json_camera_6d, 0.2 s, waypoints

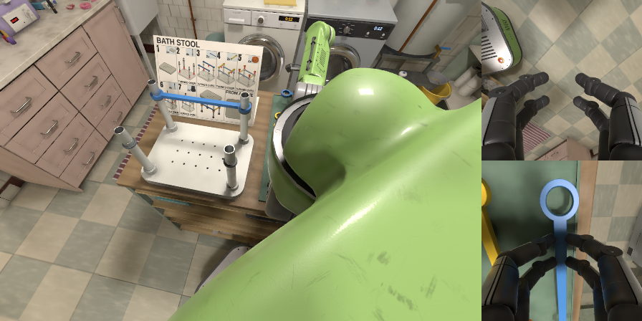R 268 -298 883, 2 45 89, 17 -88 44, 9, tips 18 -14 145, 18 12 146, -18 11 146, -18 -14 145. L -493 687 346, 0 52 85, -85 46 -28, 34, tips 18 25 146, 18 -25 146, -18 -25 147, -18 25 147. Base. Head -47 59. Camera 657, 0 -52 -86
{"right": {"position": [0.268, -0.298, 0.883], "rotation": [-0.985, -0.145, 0.092, 0.171, -0.883, 0.437], "gripper": 0.009, "thumb": [0.018, -0.014, 0.145], "index": [0.018, 0.012, 0.146], "middle": [-0.018, 0.011, 0.146], "ring": [-0.018, -0.014, 0.145]}, "left": {"position": [-0.493, 0.687, 0.346], "rotation": [0.534, 0.721, -0.442, -0.845, 0.455, -0.279], "gripper": 0.034, "thumb": [0.018, 0.025, 0.146], "index": [0.018, -0.025, 0.146], "middle": [-0.018, -0.025, 0.147], "ring": [-0.018, 0.025, 0.147]}, "base": [0.000, 0.000, 0.000], "head": [-0.823, 1.025]}

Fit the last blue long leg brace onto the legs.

{"right": {"position": [0.259, -0.321, 0.855], "rotation": [-0.988, -0.128, 0.086, 0.152, -0.901, 0.407], "gripper": 0.000, "thumb": [0.018, 0.014, 0.129], "index": [0.018, -0.030, 0.116], "middle": [-0.018, -0.030, 0.116], "ring": [-0.018, 0.026, 0.118]}, "left": {"position": [-0.493, 0.688, 0.346], "rotation": [0.534, 0.721, -0.441, -0.845, 0.456, -0.279], "gripper": 0.035, "thumb": [0.018, 0.025, 0.147], "index": [0.018, -0.025, 0.147], "middle": [-0.018, -0.025, 0.147], "ring": [-0.018, 0.025, 0.147]}, "base": [0.000, 0.000, 0.000], "head": [-0.821, 1.025]}
